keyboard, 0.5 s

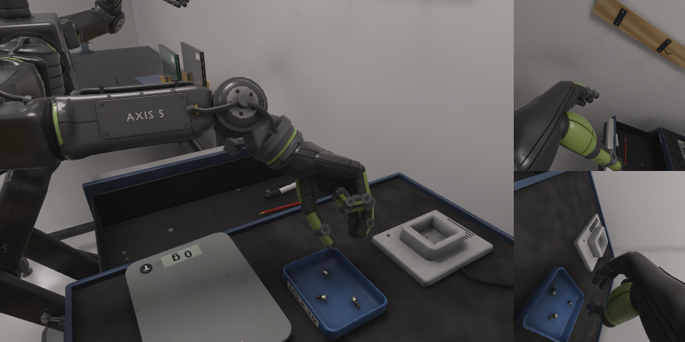R 114 303 338, 28 80 -54, 89 -1 45, 29, tips 15 25 124, 24 69 125, 6 69 126, -10 40 66, -22 39 60. L -248 29 1053, 60 48 -63, -65 -17 -74, 96, tips 15 12 123, 21 -106 124, 4 -106 125, -13 -107 122, -28 -104 102. Camera 553, -1 51 86, 100 1 0

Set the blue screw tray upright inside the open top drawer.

R> a1 w3
